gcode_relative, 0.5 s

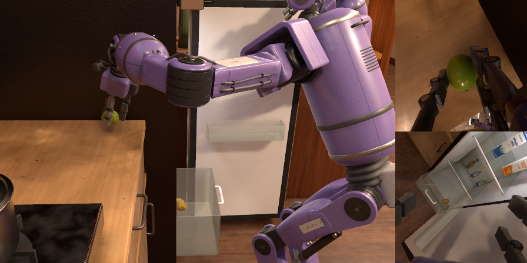R 303 -284 967, 42 60 -68, 88 -9 47, 128. L 515 473 754, 35 2 -94, 45 -88 15, 40. Camera -443 1167 1239, 59 -69 -42, -75 -66 2

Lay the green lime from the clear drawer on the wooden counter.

T2 G91 G1 X0.2 Y0.1 Z-11.9 A0.0 B0.0 C0.0 S35.7
